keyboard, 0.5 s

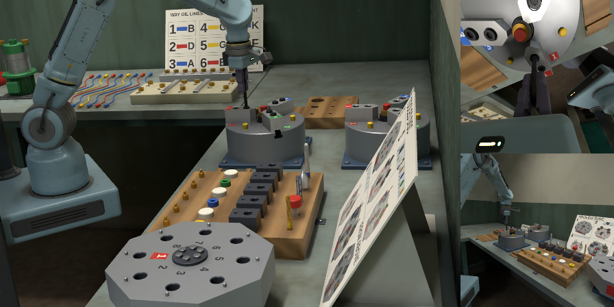R -9 436 1681, 0 100 1, -51 1 -86, 7. Base. Camera 622, -3 35 94, 100 9 0

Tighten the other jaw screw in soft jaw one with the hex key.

> d2 w5 e49 x7
